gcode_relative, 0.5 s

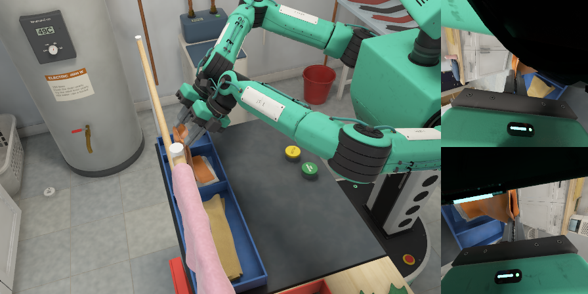R 749 -142 209, 67 10 -74, 73 8 68, 4. L 737 -51 217, 68 1 -73, -73 -6 -68, 3. Base. Camera 828 675 923, -17 -68 -71, -96 29 -5

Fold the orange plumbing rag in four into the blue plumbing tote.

T1 G91 G1 X20.9 Y3.1 Z-25.9 A0.1 B0.1 C0.8 S5.9
T2 G91 G1 X19.2 Y2.6 Z-22.4 A-0.3 B0.6 C1.0 S5.0
